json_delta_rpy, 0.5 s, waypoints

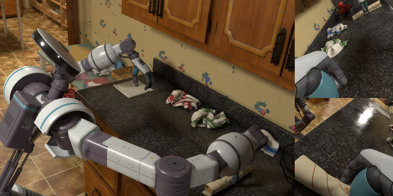R 652 -595 944, 0 -21 -98, 4 98 -21, 36, tips 21 29 153, 30 84 155, 5 87 154. L 751 192 1036, 0 0 -100, -42 91 0, 45, tips 21 -26 153, 30 -91 155, 6 -91 154. Base. Camera -399 -1274 1957, 56 68 -47, 79 -61 6

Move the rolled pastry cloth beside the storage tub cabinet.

{"right": {"position": {"x": -0.5, "y": -1.3, "z": -4.5}, "rotation": {"roll": -0.2, "pitch": 0.0, "yaw": 0.0}, "grip": 0.15, "thumb": {"thumb_x": 1.4, "thumb_y": 15.9, "thumb_z": -3.5}, "index": {"index_x": 0.3, "index_y": -11.7, "index_z": -2.7}, "middle": {"middle_x": 0.2, "middle_y": -4.7, "middle_z": -1.3}}, "left": {"position": {"x": 0.0, "y": 0.2, "z": 0.0}, "thumb": {"thumb_x": 0.1, "thumb_y": 0.3, "thumb_z": 0.0}, "index": {"index_x": 0.0, "index_y": -0.1, "index_z": 0.0}, "middle": {"middle_x": 0.0, "middle_y": -0.1, "middle_z": 0.0}}}
